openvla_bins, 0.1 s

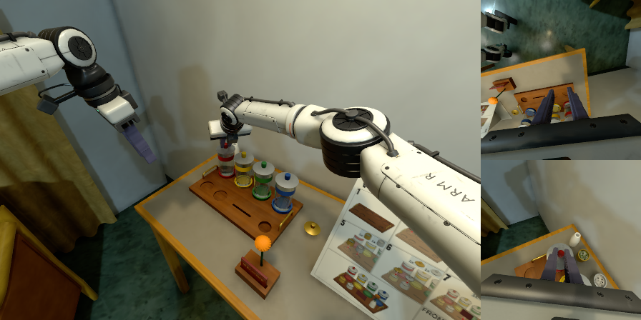R -56 -63 765, -16 26 95, 96 -16 21, 16. L -245 -15 528, 17 66 73, -72 -42 55, 33. Base. Head -14 38. Camera 589, 0 -79 -61

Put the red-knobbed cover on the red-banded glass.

128 128 128 128 128 128 66 128 128 128 128 128 128 67 128 128 128 128 128
